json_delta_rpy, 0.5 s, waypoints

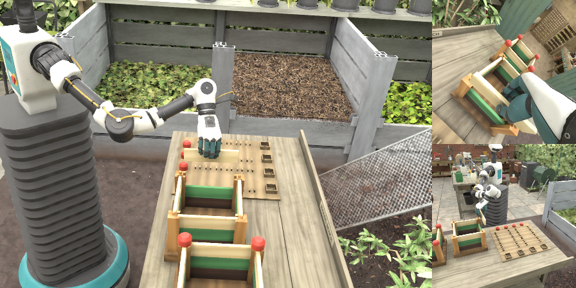R 338 -692 267, 0 0 -100, -43 -90 0, 7, tips 16 34 124, 21 58 125, 4 55 125, -12 52 121, -28 53 109. Base. Camera -421 -1589 1045, 55 64 -53, 78 -62 5

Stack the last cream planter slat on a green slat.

{"arm": {"position": {"x": -12.3, "y": -15.2, "z": -25.0}, "rotation": {"roll": -0.1, "pitch": 0.1, "yaw": -4.1}, "grip": 0.00, "thumb": {"thumb_x": 0.5, "thumb_y": 11.3, "thumb_z": -3.8}, "index": {"index_x": 0.2, "index_y": -7.0, "index_z": -2.2}, "middle": {"middle_x": 0.3, "middle_y": -4.2, "middle_z": -1.8}, "ring": {"ring_x": -0.6, "ring_y": -0.8, "ring_z": -0.1}, "little": {"little_x": 0.1, "little_y": 0.0, "little_z": 0.0}}, "base": {"forward": 0.0, "left": 0.1, "turn_left": 0.0}}
